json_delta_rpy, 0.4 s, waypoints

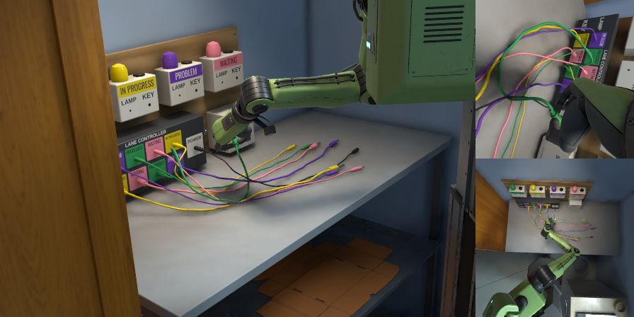R 386 -484 944, -17 -77 -62, 94 6 -32, 3, tips 18 34 105, 19 59 108, 7 45 62, -10 43 55. Base. Camera 311 955 1455, 5 -93 -36, -100 -3 -6

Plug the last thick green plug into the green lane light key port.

{"arm": {"position": {"x": 18.7, "y": 69.1, "z": 25.2}, "rotation": {"roll": 2.9, "pitch": 8.3, "yaw": 7.4}, "grip": 0.00, "thumb": {"thumb_x": 0.1, "thumb_y": 4.7, "thumb_z": -2.8}, "index": {"index_x": 0.3, "index_y": -7.3, "index_z": -4.3}, "middle": {"middle_x": 0.0, "middle_y": 0.0, "middle_z": -0.1}, "ring": {"ring_x": 0.0, "ring_y": -0.4, "ring_z": 0.4}}}
